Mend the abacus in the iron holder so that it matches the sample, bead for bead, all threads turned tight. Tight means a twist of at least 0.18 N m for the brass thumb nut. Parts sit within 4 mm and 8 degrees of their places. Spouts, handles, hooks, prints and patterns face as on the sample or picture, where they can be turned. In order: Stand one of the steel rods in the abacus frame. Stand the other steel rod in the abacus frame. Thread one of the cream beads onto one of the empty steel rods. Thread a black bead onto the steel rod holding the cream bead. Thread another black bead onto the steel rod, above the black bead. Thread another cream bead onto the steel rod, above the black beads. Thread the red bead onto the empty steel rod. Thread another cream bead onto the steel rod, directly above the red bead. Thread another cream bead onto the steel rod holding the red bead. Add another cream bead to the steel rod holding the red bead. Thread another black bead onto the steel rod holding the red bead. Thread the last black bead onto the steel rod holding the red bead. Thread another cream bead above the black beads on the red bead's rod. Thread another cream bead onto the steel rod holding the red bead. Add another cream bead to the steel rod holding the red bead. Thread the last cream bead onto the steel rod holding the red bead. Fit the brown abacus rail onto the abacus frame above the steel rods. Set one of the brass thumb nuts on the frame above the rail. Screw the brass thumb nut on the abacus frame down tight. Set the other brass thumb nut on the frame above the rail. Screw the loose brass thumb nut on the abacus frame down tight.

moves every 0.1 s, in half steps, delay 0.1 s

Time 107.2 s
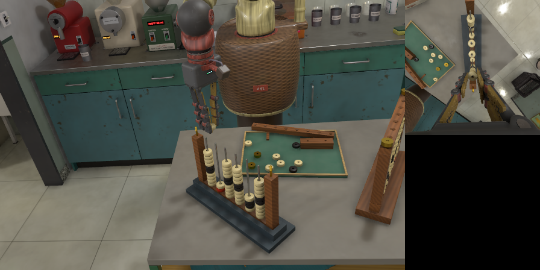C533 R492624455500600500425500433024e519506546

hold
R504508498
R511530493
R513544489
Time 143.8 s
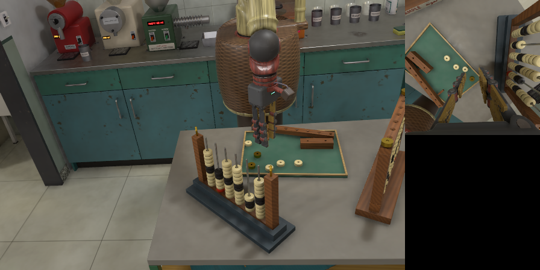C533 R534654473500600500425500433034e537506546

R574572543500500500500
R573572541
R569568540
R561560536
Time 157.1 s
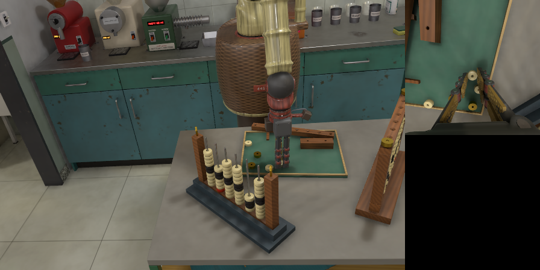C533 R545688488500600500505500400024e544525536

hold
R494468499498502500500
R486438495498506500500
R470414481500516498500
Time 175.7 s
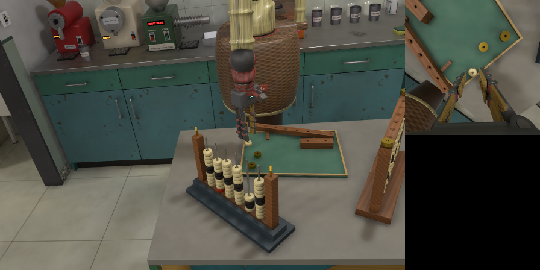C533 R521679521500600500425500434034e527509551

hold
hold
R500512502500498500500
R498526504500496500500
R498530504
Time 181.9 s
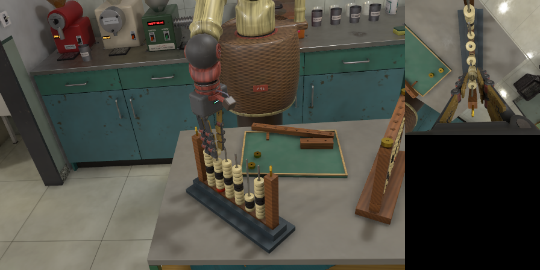C533 R494645453500600500425500434024e518516539

R501514506
hold
hold
hold
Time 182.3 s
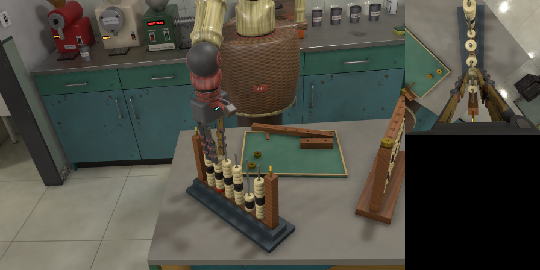C533 R494648453500600500425500434033e517519537

hold
hold
hold
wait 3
Re499504488
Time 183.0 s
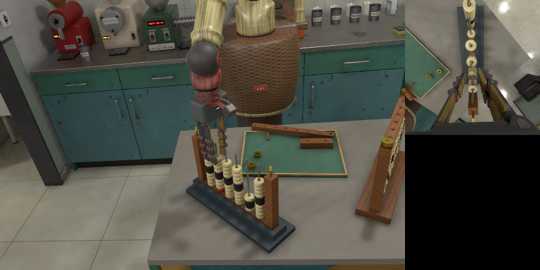C533 R494648453500600500425500434034e517519537

hold
hold
hold
R502496504
R502490504
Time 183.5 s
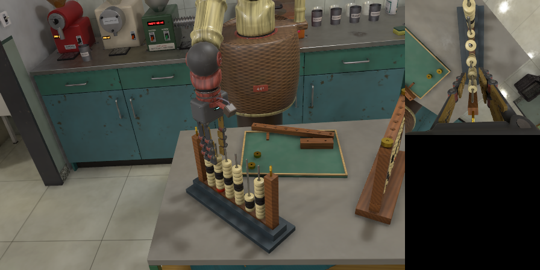C533 R494648453500600500425500434034e517518537

R502464504
R502434504500500500504
R509410513500498500500
R523412530500496500500
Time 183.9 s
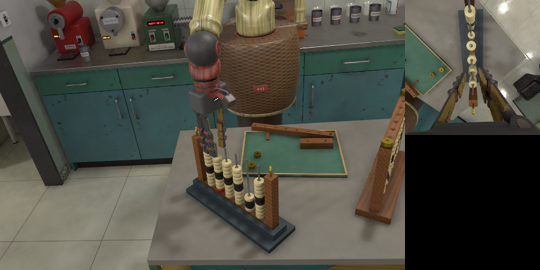C533 R494640454500600500425500434034e518514539

R545446554500492500500
R565492576500490500500
R573528587502488500500
R571540583502486500500
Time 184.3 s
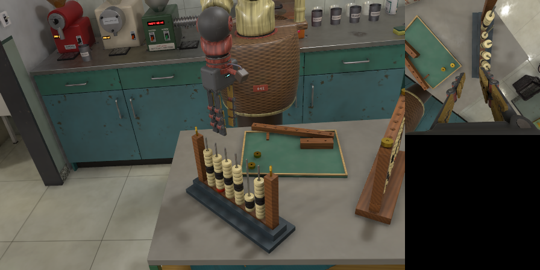C533 R504632465500600499429499429038e523502548

R567546580502486500500
R565548580500488498500
R565548582500488498500
R565548584500488500500
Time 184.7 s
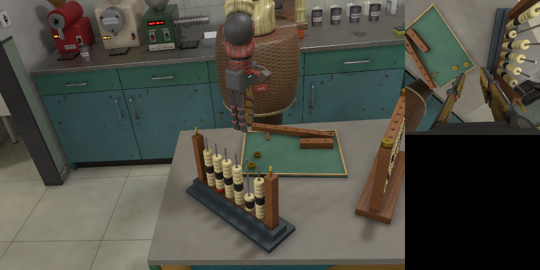C533 R518643481500600499436499423038e530497554

R565546582500488500500
R567546580502488498500
R565548580502488498500
R563548580500488500500
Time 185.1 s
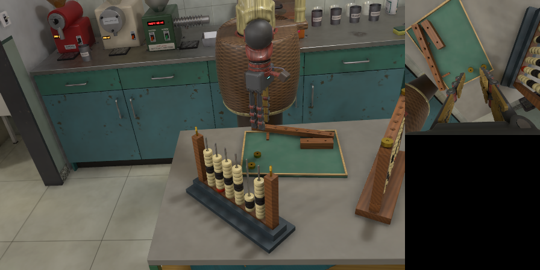C533 R535655500500600500445500417038e539497557

R563548580500488500500
R565546582500488498500
R563548582500488498500
R561546580500488498500
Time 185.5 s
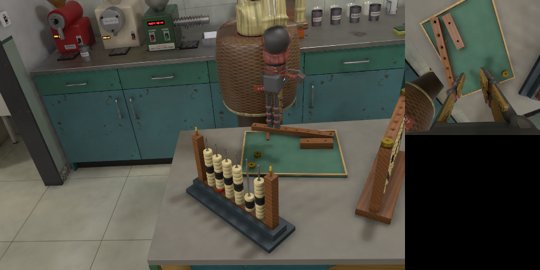C533 R547664514500600500451499413038e545498557

R558544575500488498500
R552538567500490498500
R540530552500492500500
R525520536
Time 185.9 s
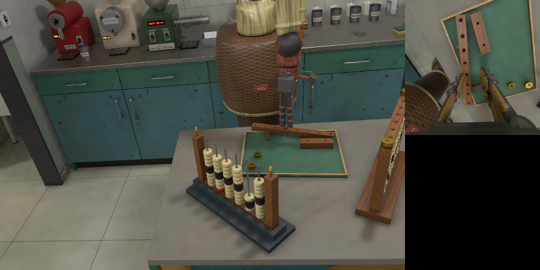C533 R560674528500600499458499409038e554503556

R513508517500498498500
hold
R498496502
hold
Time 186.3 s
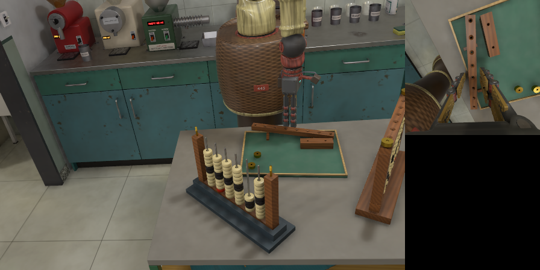C533 R562676531500600500460500409038e558504556

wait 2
R498498502
hold
R496498502
hold
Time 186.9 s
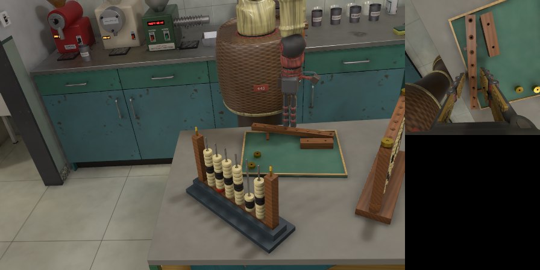C533 R562676531500600500460500409038e557505556

hold
hold
R500514502
R500530500
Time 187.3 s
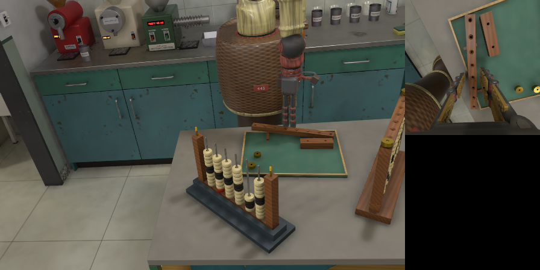C533 R562677531500600500460500409038e558505555

R500536500
R500530500
R498526502
R498522504
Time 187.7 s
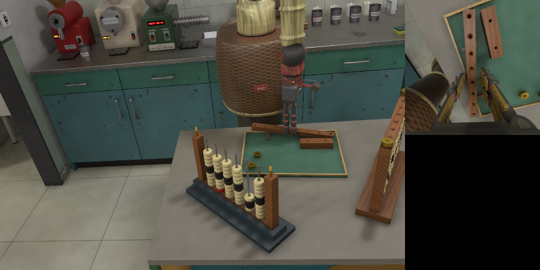C533 R563684531500600500460500409038e558511551

R498512504
hold
hold
R498496502500500500475
hold
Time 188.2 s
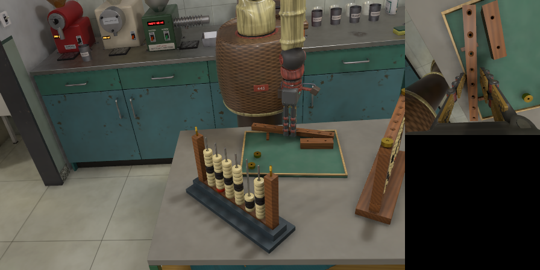C533 R562686531500600500460500409038e559514549

hold
hold
hold
hold
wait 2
